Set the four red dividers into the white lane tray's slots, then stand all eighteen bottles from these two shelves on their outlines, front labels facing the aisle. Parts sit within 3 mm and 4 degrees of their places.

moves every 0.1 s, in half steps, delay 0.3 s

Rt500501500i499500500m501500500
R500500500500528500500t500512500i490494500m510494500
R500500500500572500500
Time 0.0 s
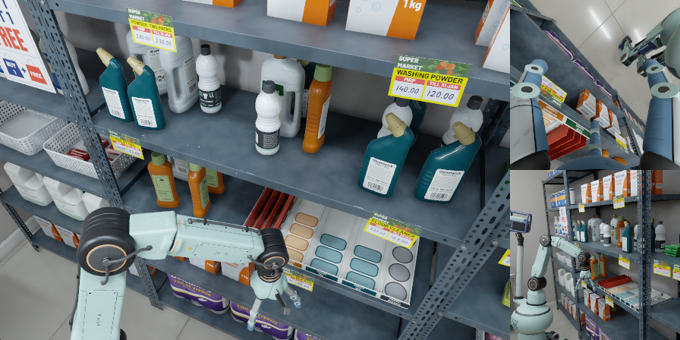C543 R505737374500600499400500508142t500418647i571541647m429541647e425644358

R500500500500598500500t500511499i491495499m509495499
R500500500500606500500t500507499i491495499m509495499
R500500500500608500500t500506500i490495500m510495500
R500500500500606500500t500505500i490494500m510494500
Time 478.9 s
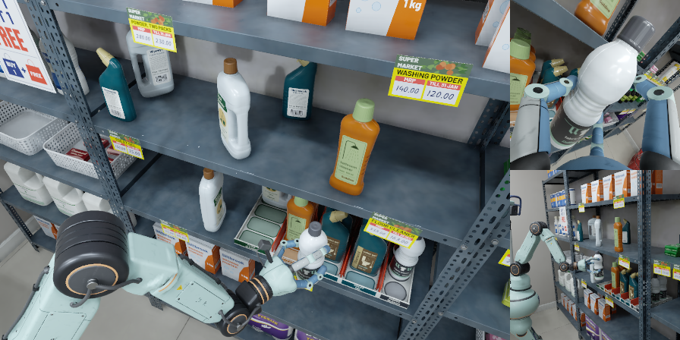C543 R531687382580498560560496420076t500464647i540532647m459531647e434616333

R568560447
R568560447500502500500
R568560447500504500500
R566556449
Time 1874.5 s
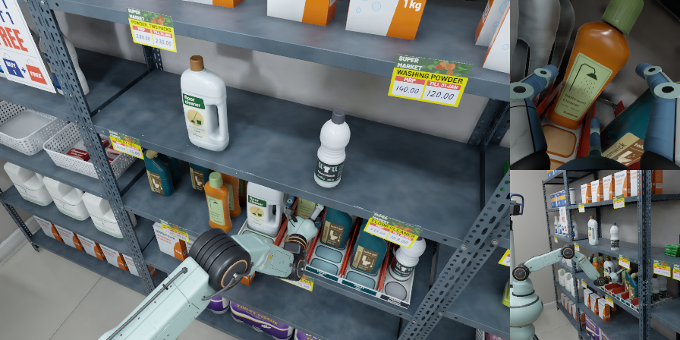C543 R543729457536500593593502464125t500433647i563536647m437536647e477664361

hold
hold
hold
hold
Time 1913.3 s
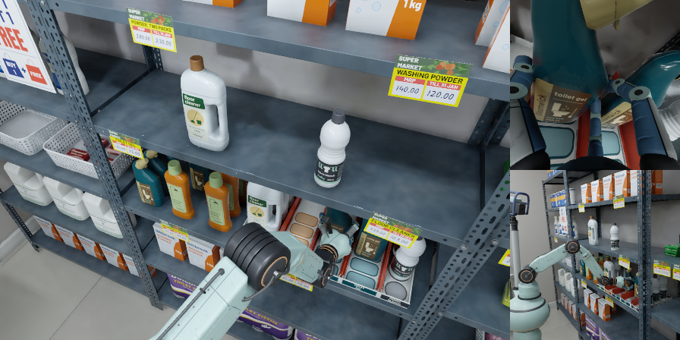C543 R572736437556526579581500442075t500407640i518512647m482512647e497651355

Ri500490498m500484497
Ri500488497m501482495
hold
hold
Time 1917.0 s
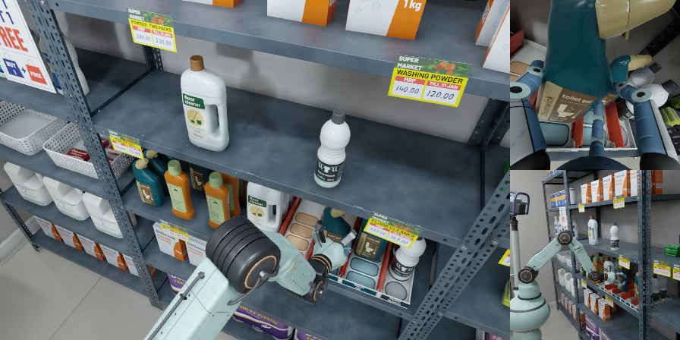C543 R561722419556526579582498443073t500419644i517519647m480518647e490632343

R435444447
R444440462502498500500
R452434477
R459426489
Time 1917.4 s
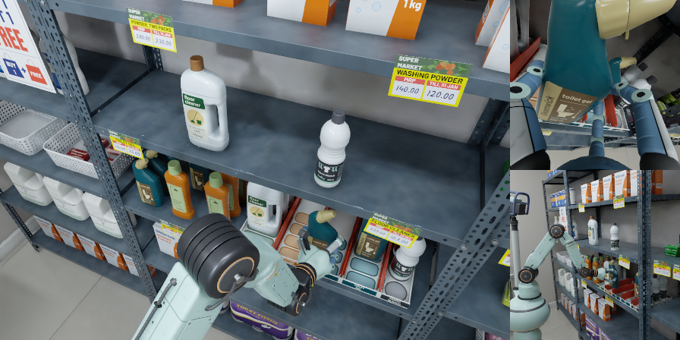C543 R548712406555526579583498444073t500419644i517519647m480518647e480619334

R462418498
R460414502
R459414506
R457414509
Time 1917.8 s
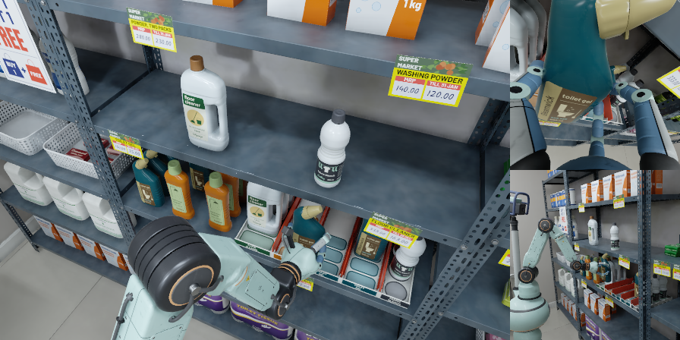C543 R537698400554526580583498444073t500419644i517519647m480518647e465609324

R457416509502502502500
R455416511502504502500
R452414513
R452414515502502500500
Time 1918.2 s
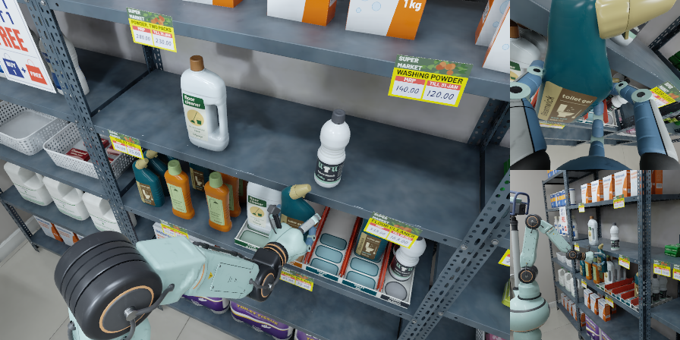C543 R528680401555526580583497444073t500419644i517519647m480518647e448602311

R452416517502504500500
R458426520
R466436518
R472448519
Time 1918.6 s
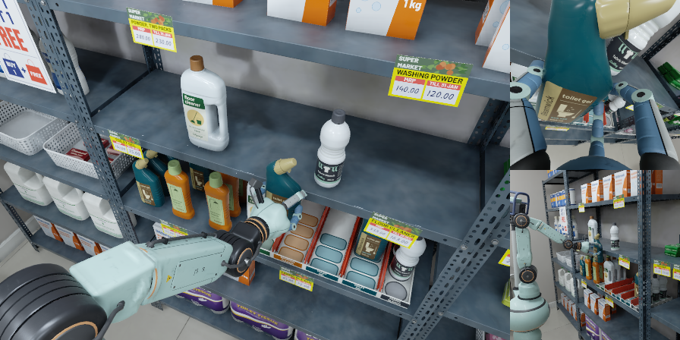C543 R518662404557526578581498442073t500419644i517519647m480519647e435600298

R476454521502502500500
R479456528
R482456536
R484460553
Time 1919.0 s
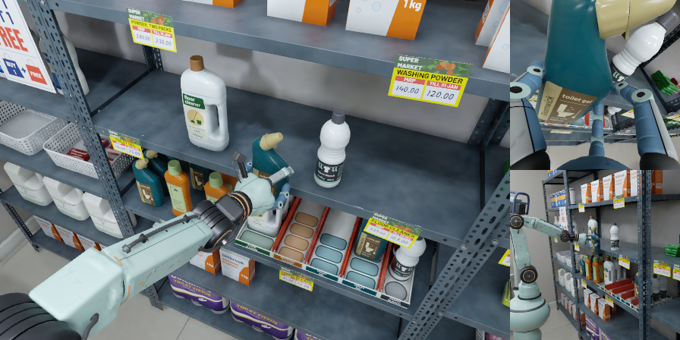C543 R510647408558525578581498441073t500419644i517519647m480519647e432600290

R488466571
R492476590
R494486596500498500500
R495494584
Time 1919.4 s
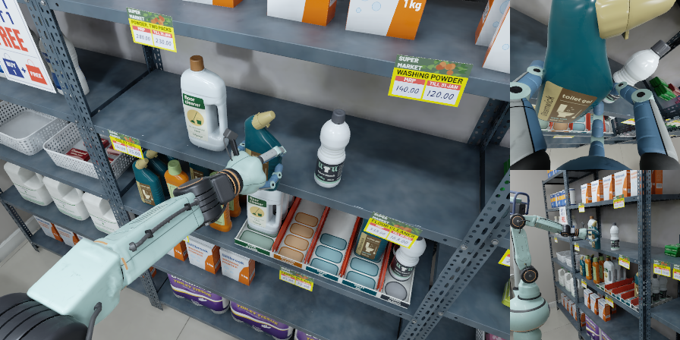C543 R506638416558525577580498440073t500419644i517519647m480519647e435600292

R497502560
R499510532
R499518508
R498520498502498502500
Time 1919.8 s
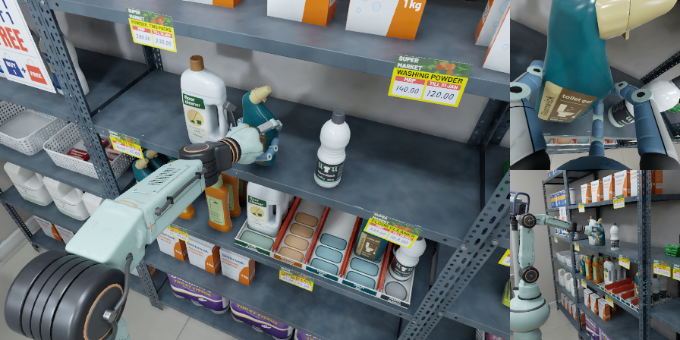C543 R505635436558525577580497441073t500419644i517519647m480518647e441601308

R498520498
R500512498
hold
hold
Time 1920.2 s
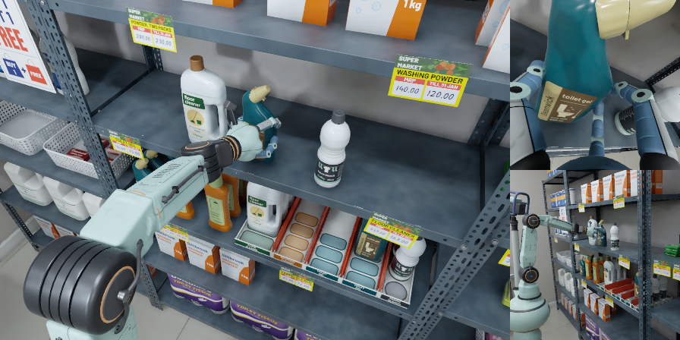C543 R504639441557525578581498441073t500419644i517519647m480518647e443602312

hold
R500500500
hold
hold
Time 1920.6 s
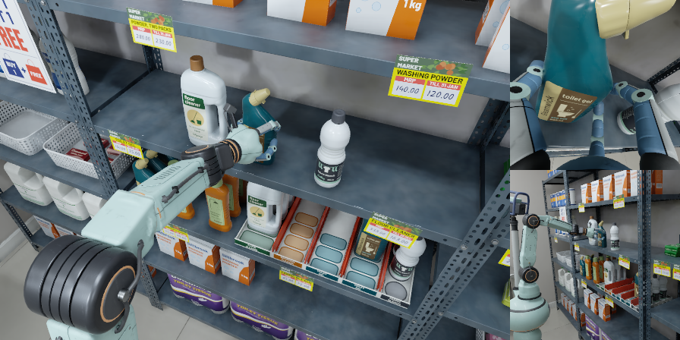C543 R504641441557525578581498441073t500419644i517518647m480518647e443602313

Rt500492498i512507500m488507500
Rt500491497i511504499m488505499
Rt500490496i511503498m488504499
R502502500500500498500t500489495i513505499m486506499
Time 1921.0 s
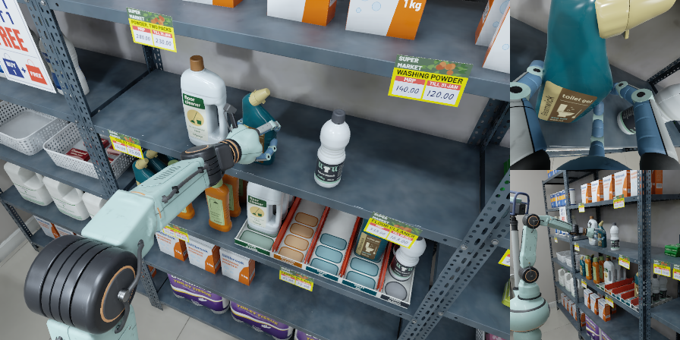C543 R504641441557525578581498441073t500418644i517519647m480519647e443602313

Rt500493497i509503500m493502500
R500500500i506501501m497499501
Rt500497499i502498501m500497501
Ri501497500m501497500
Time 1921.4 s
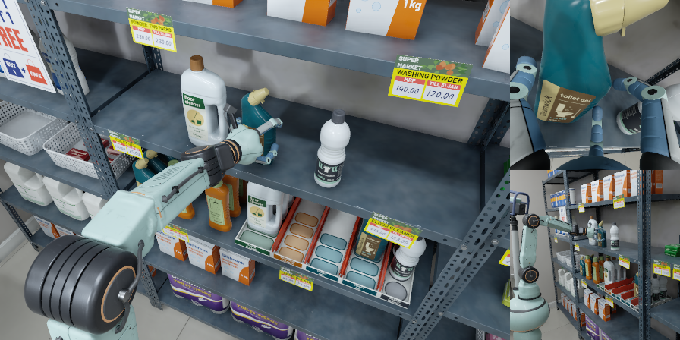C543 R505641441557525578581498441097t500407640i529522646m468523646e443602313

Ri501497500m500498500
Rt500501501
Rm500499500
hold
R498500496
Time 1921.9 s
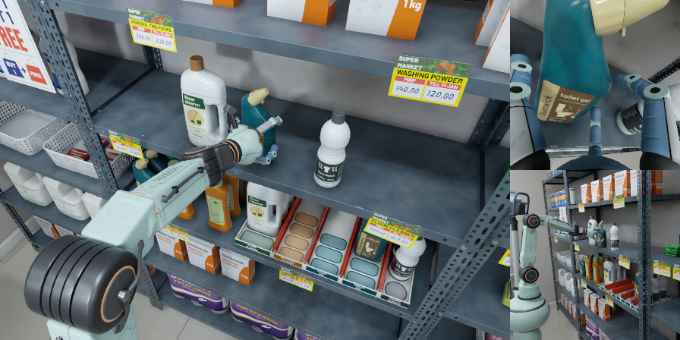C543 R505641441557525578581498441106t500400638i536521646m464522646e443602313

R488500479
R479502457
R472506447502500500500
R474514445504500498500
R491528453504496498500
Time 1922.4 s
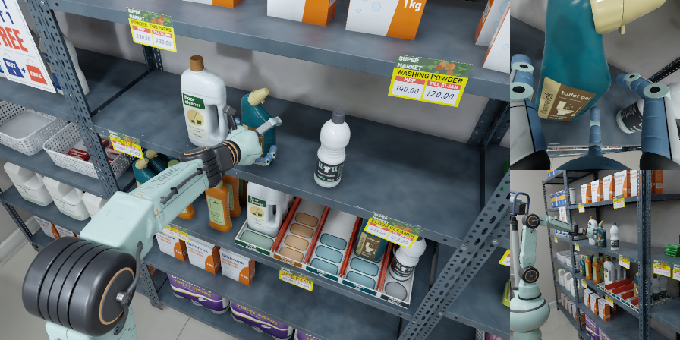C543 R504641439557525578581498441105t500402639i536521646m464521646e442601311

R506540460502492500500
R518546468500492500500
R521550470500492500500
R525552473500492500500
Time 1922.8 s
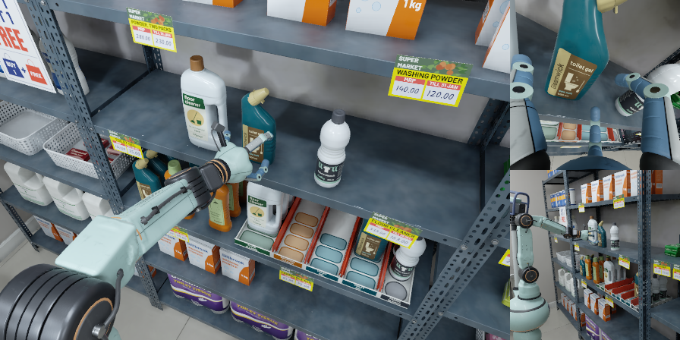C543 R499644427556522580582499443105t500402639i536521646m464521646e439600301

R527554475500492500500
R533560473500490500500
R539570470500488500500
R544578469500486500500
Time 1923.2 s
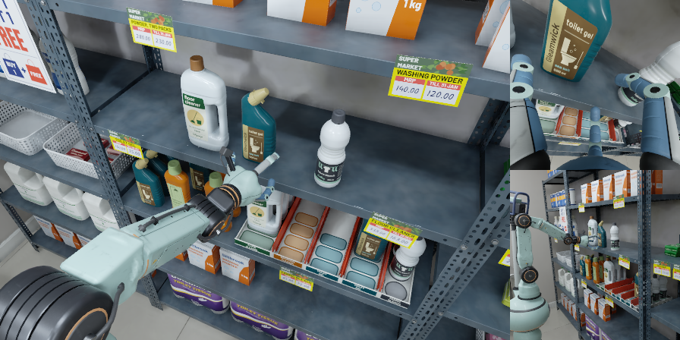C543 R503655421551522583585499448105t500402639i536521646m464521646e438600300

R544584469500486500500
R541582472500486500500
R539582476502488500500
R539586476502490500500
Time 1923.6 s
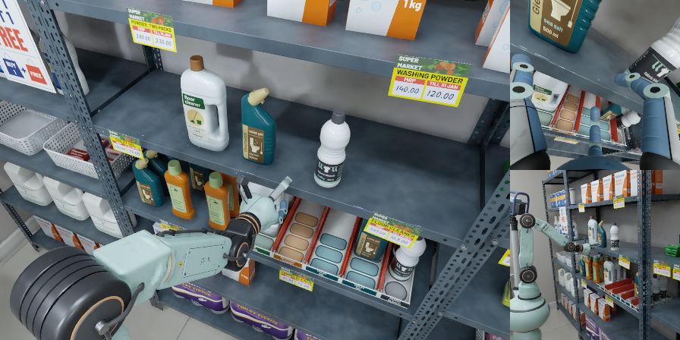C543 R511671414544522587590499455105t500402639i536521646m464521646e443601308

R537594476502488498500
R533598473502488498500
R532602469502490500500
R526602467502492500500
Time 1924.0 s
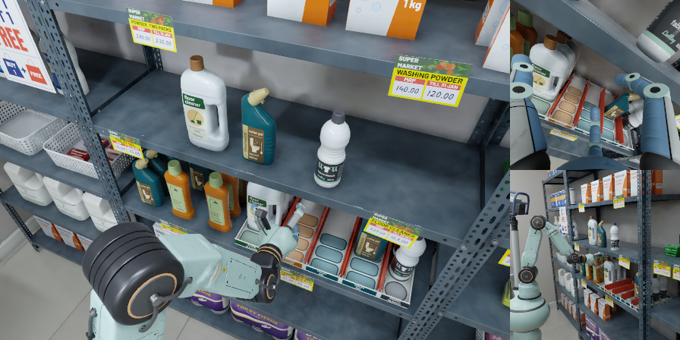C543 R520689408535521591593499464105t500402639i536521646m464521646e459606320

R524600466502492500500
R522596468502492500500
R519590470502492500500
R515570475500494500500
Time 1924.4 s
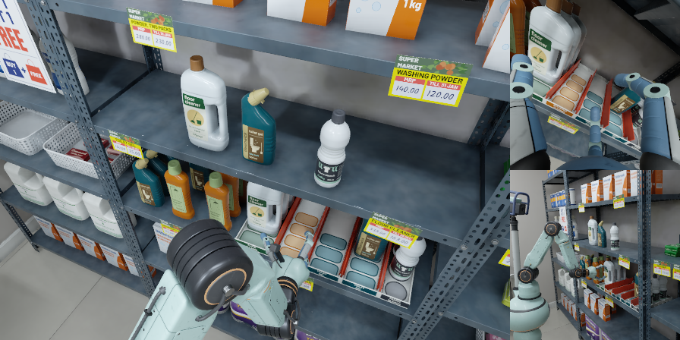C543 R526712402527519594596500472105t500402639i536521646m464521646e482618330

R510546483500496500500
R503524490
R500508498
hold
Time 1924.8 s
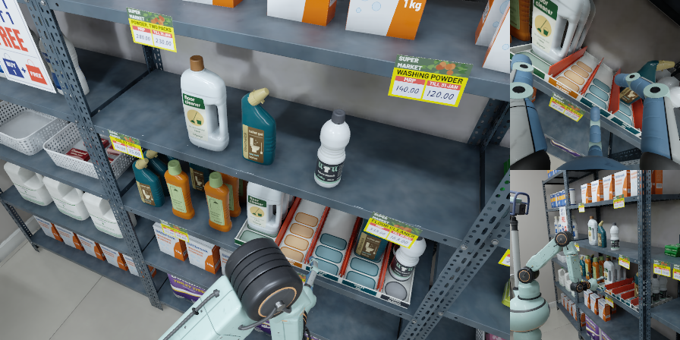C543 R530731395521518596598500478105t500402639i536521646m464521646e500634332

hold
Rt500517507i492495500m508495500
Rt500520507i489494501m511493501
Rt500517506i489494501m511493501
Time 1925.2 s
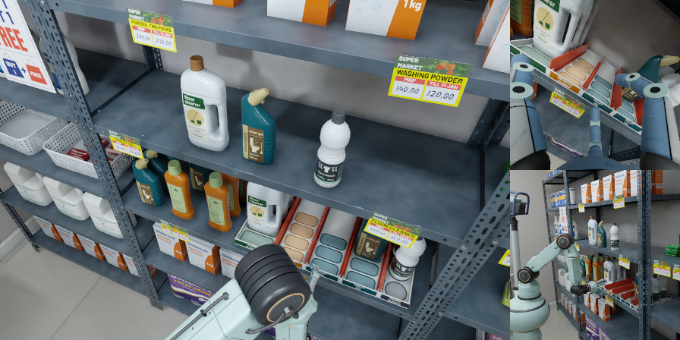C543 R530734394521518596598500479105t500402639i536521646m464521646e503637332

Rt500508502i488493500m511493500
Rt500502501m509495500
Rt500499500
hold
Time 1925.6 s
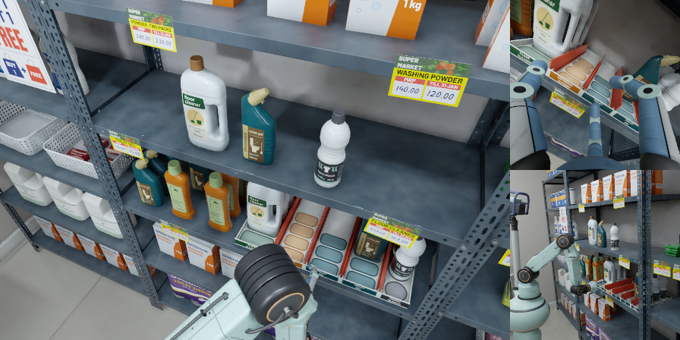C543 R530734394521518596598500479079t500420646i527516647m473516647e503637332

Rm502499499
hold
hold
R508500523500496500500
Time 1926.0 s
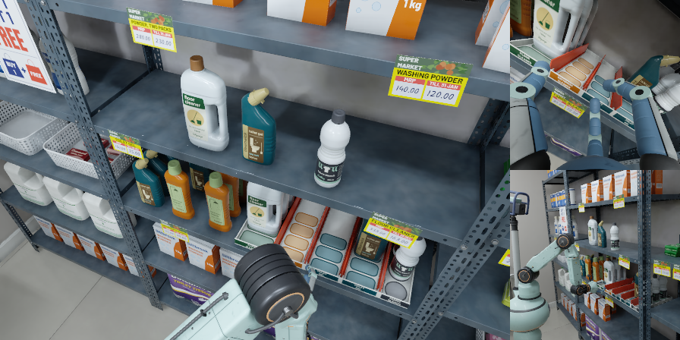C543 R530734394521518596598500479065t500421646i519511647m482510647e503637332

R517502548500490500500
R523504569500486500500
R526506579500484500500
R527504583500484500500
R527504583500484500500
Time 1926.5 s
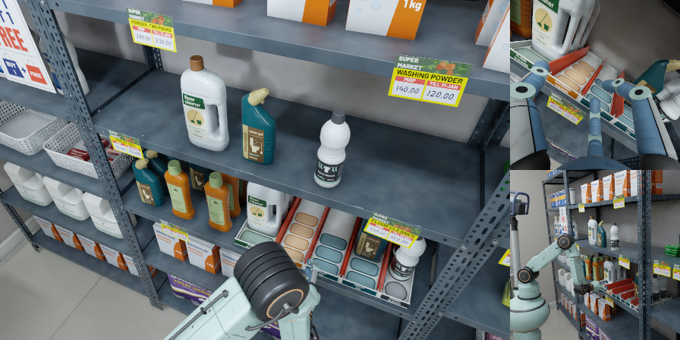C543 R533734401516518597599500484065t500421646i519511647m482510646e503638334

R527504585500484500500
R525504583500484500500
R520504579500488500500
R512504574500492500500
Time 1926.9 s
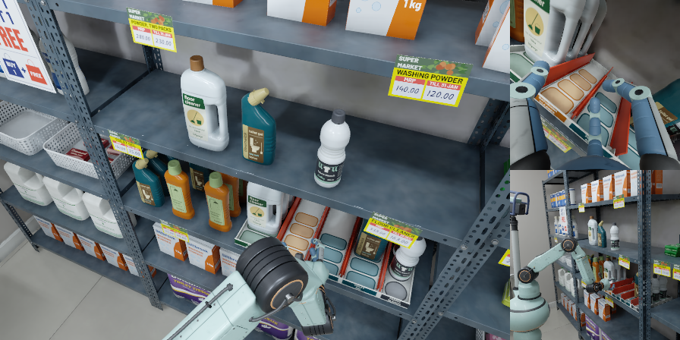C543 R539735420503518598600500497065t500421646i519511647m482510646e503645341

R503500565500494500500
R500500558
R496500554
R495500550
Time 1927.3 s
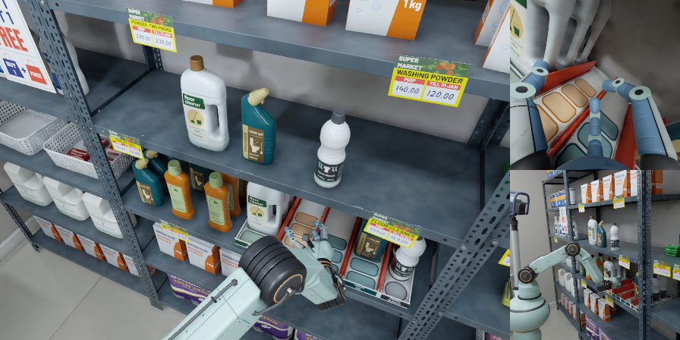C543 R542736437494518598600500506065t500421646i519511647m482510646e504653348

R493500544
R494500536
R498500522
hold
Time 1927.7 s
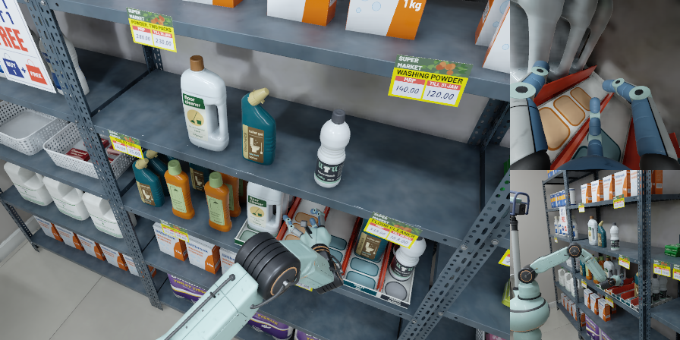C543 R541736449494518598600500506065t500421646i519511647m482510646e502657353

hold
hold
hold
hold
hold
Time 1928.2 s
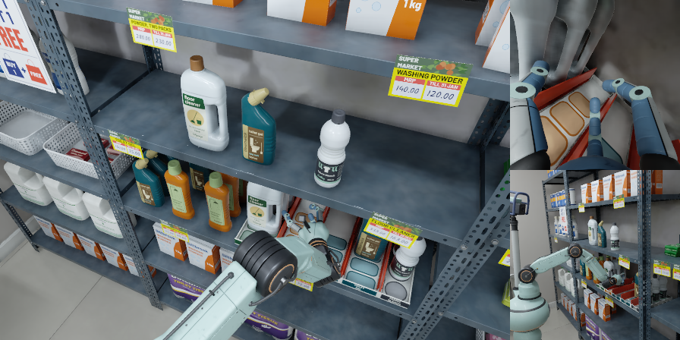C543 R541736453494518598600500506065t500421646i519511647m482510646e501659356

R496500502
R494500503
R494500503t500497499
R494500503t500492498
R492500503t500491497
Rt500490496
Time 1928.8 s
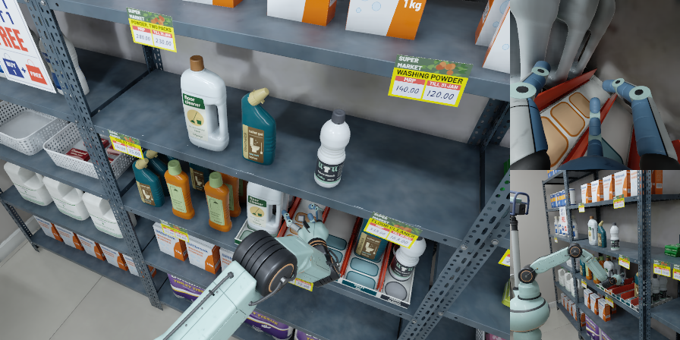C543 R540736453494518598600500506064t500422647i519511647m482510646e501659356

R492502503t500487495
R492502503t500487495
Rt500488495
R492504503498500498500t500490495
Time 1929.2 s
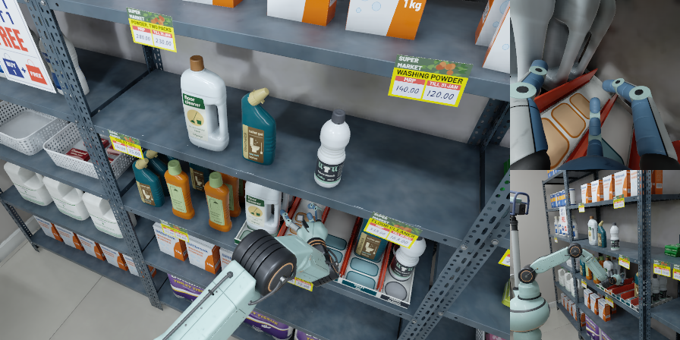C543 R540735453494518598600500506066t500419646i519511647m482510646e500658356

Rt500495496
Rt500499497
R498504502t500503499
R504502500t500505501
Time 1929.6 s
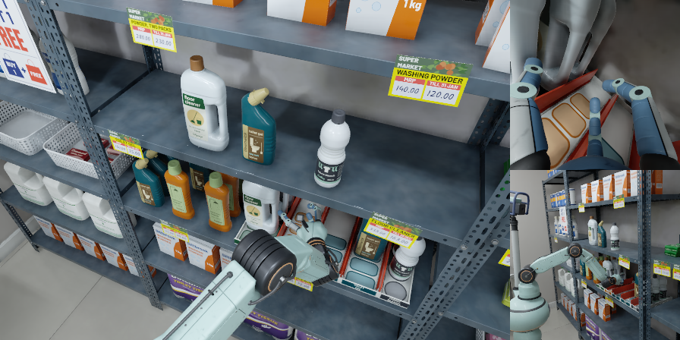C543 R539735453494518598600501506070t500412644i519511647m482510646e500658356

R508500499t500505503
R508500497t500504504
Rt500502502
hold
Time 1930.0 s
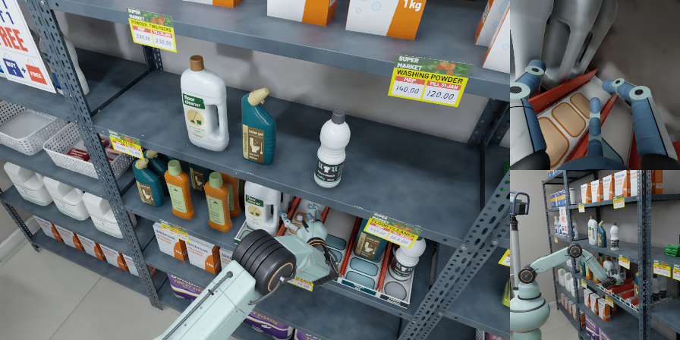C543 R540736453494519598600500506066t500418644i519511647m482510646e500658356

hold
hold
hold
hold
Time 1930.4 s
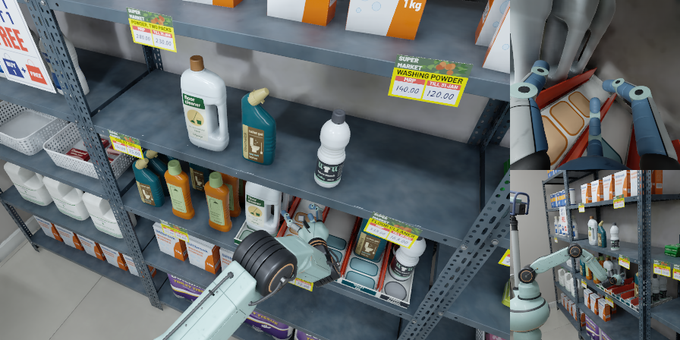C543 R541736453494519598600500506065t500420647i519511647m482510646e501658356

hold
R508500505
R517500514
R521500530
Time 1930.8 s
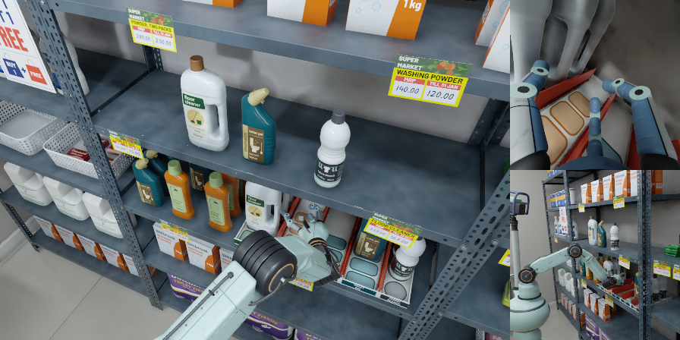C543 R541736453494519598600500506065t500420647i519511647m482510646e501658356

R521500543500498500500
R519498548
R519500546
R516500538
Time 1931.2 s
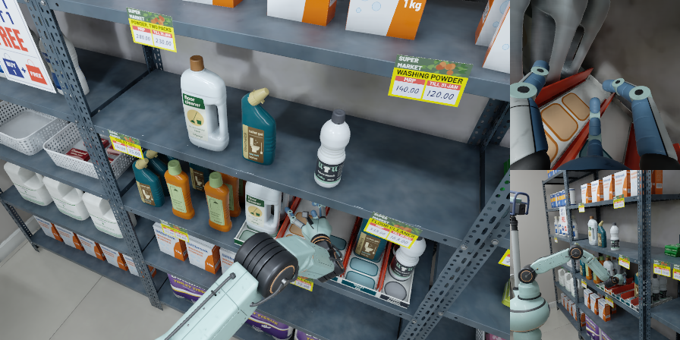C543 R544736457494519598600500506065t500420647i519511647m482510646e501661357

R513500530
R506500517
hold
hold
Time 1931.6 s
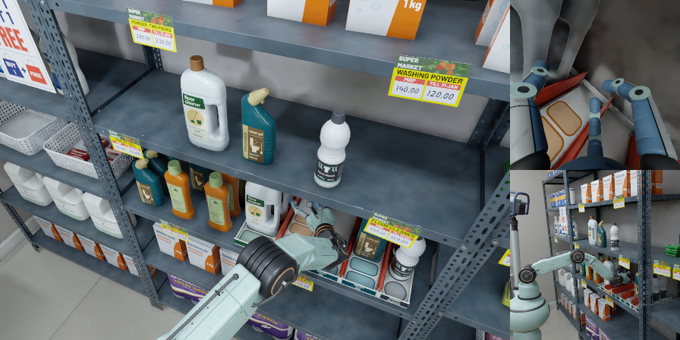C543 R548735467493519598600500507065t500420647i519511647m482510646e502669360

R500500500
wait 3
R496500502
R494500503
R494500503
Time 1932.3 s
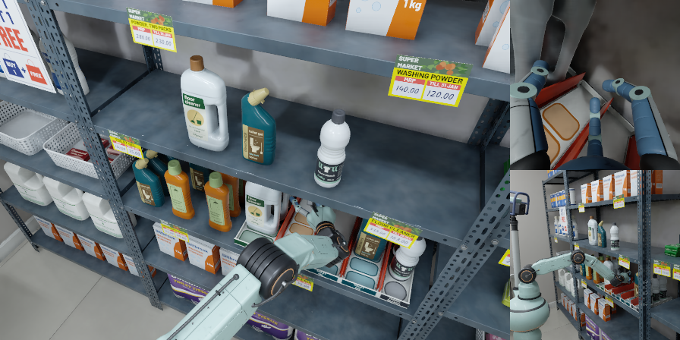C543 R549735468494519598600500507065t500420647i519511647m482510646e502671361

R494500499t500499499
R494500499t500493497
R494500499t500488495
Rt500486494
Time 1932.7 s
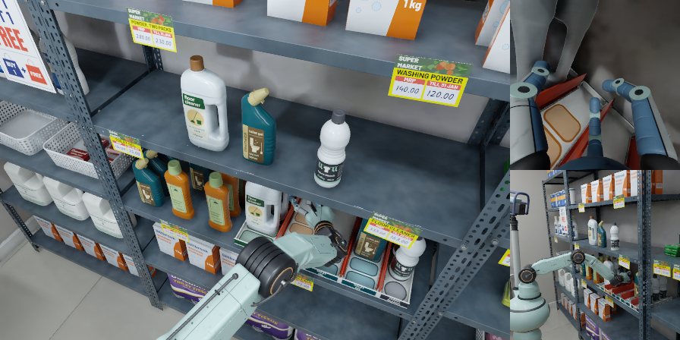C543 R548735469494519598600500507064t500422647i519511647m482510646e501671361

Rt500486494
R500500502
R504500500t500495499
R508500501t500500501
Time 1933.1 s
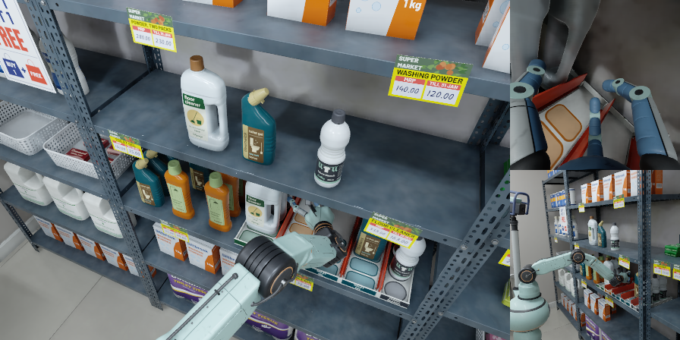C543 R547735468494518598600500507068t500415644i519511647m482510646e501670361

R508500499t500506504
Rt500510505
R502500500t500508503
hold
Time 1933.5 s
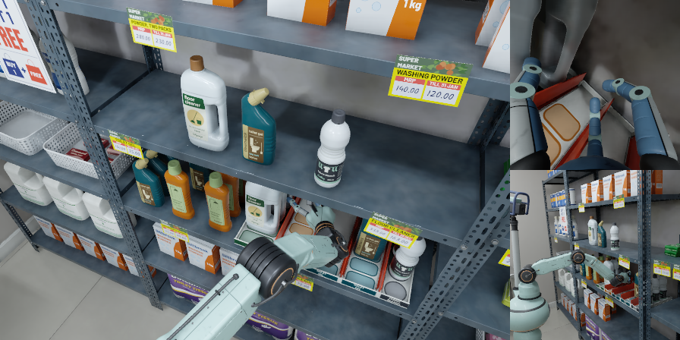C543 R548735468493519598600500507071t500411644i519511647m482510646e502671361

Rt500501499
hold
hold
hold
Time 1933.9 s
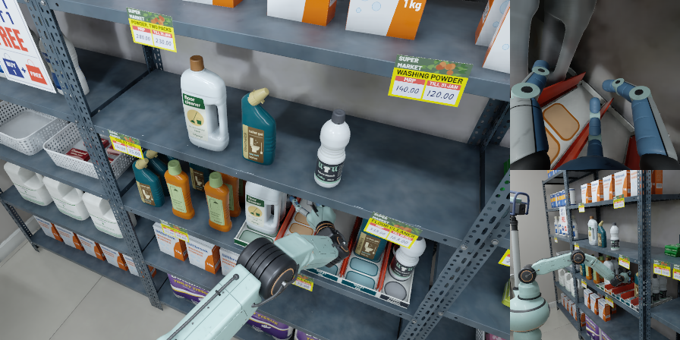C543 R549735468494519598600500507065t500420647i519511647m482510646e502671361

R505500509503500492500
R508498517502500484500
R511498525501500476500
R515496532503500470500
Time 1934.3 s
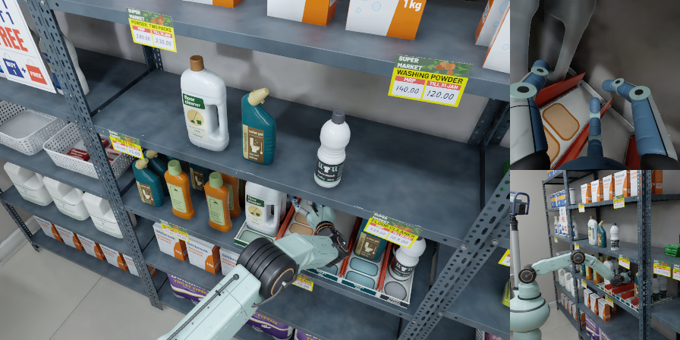C543 R549735469494518598600499507065t500420647i519511647m482510646e502671361

R514498534503500470500
R513498532501500474500
R507498529501500476500
R505498529501502476500
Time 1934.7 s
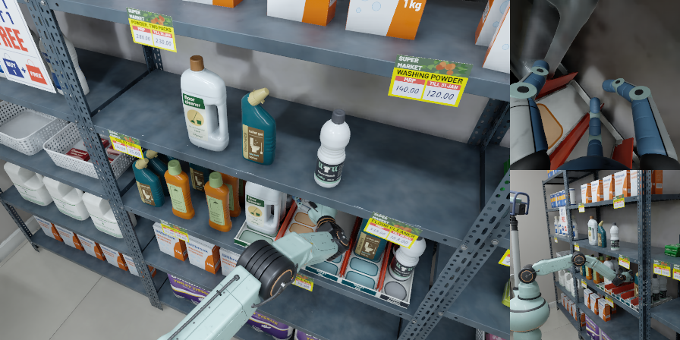C543 R552735475497517598598480507065t500420647i519511647m482510646e501676362

R505500525500502480500
R504498519502500486500
R503498508501500492500
R502500502
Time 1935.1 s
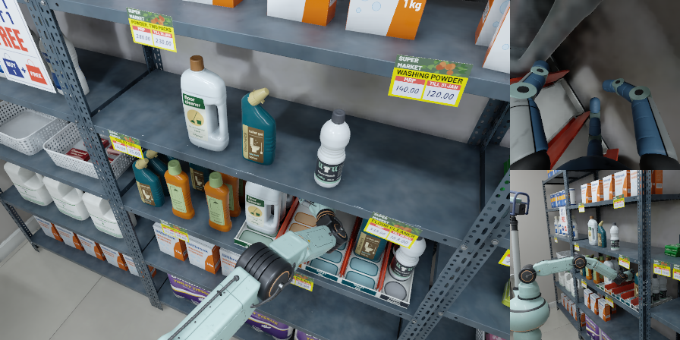C543 R554734481500518598592462507065t500420647i519511647m482510646e500682365

hold
hold
hold
hold
hold
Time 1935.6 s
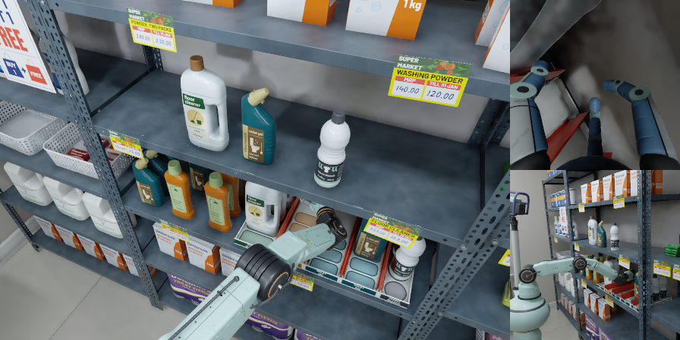C543 R554734483501517598590457506065t500420647i519511647m482510646e500684366

R496500502
R494500503
hold
R498500502
Rt500497499
R498500500t500495498
R496500502t500491496
